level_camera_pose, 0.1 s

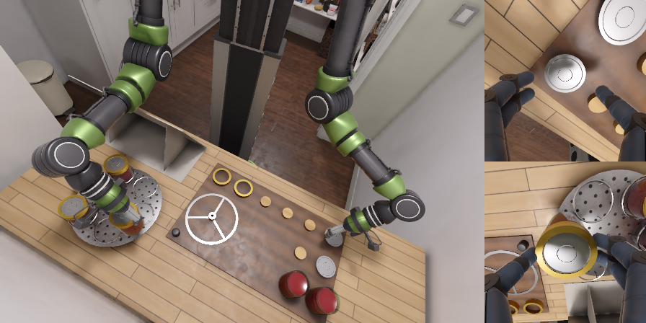R -229 642 218, 0 100 0, -90 0 43, 63, tips 0 -40 144, 12 40 146, -12 41 146. L 447 723 220, 1 100 0, -98 1 -20, 75, tips 0 47 146, 12 -45 147, -12 -46 147. Base. Camera 800, 13 83 54, 99 -15 0
R443661304500600500410500543063t500500500i500500500m500500500 L612681305501600500402501480075t500500500i500500500m500500500 B500500500

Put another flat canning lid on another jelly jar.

R428660302499600501409499542049t500529493i500476496m500475495 L612681305501600500402501480074
